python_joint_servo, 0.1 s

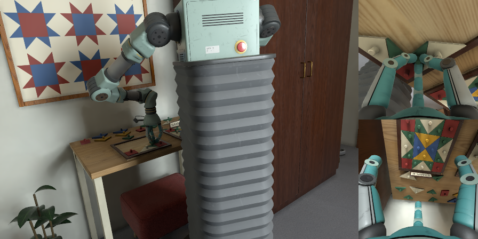R joints 55 -3 -48 78 153 157 77, 521 26 234, 0 0 -100, 0 100 0, 142, tips 0 -82 147, 71 41 147, -71 41 147. L joints 33 50 -72 110 -159 91 45, 349 265 32, 0 -1 -100, 97 22 0, 7, tips 0 12 146, 10 -6 146, -10 -6 146. Torso joints 497. Base. Camera -905 319 462, 95 -15 -26, -18 -98 -9
right.servo_j([0.963, -0.051, -0.832, 1.355, 2.672, 2.735, 1.341])
right.gripper.move(0.142)
right.move_thumb(0.000, -0.082, 0.147)
right.move_index(0.071, 0.041, 0.147)
right.move_middle(-0.071, 0.041, 0.147)
left.servo_j([0.579, 0.881, -1.253, 1.920, -2.778, 1.584, 0.784])
left.gripper.move(0.007)
left.move_thumb(0.000, 0.012, 0.146)
left.move_index(0.010, -0.006, 0.146)
left.move_middle(-0.010, -0.006, 0.146)
torso.move(0.497)
base.move(0.000, 0.000, 0.000)

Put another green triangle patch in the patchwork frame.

left.servo_j([0.578, 0.881, -1.253, 1.920, -2.779, 1.584, 0.785])
left.gripper.move(0.000)
left.move_thumb(0.000, 0.008, 0.144)
left.move_index(0.005, -0.003, 0.143)
left.move_middle(-0.005, -0.003, 0.143)
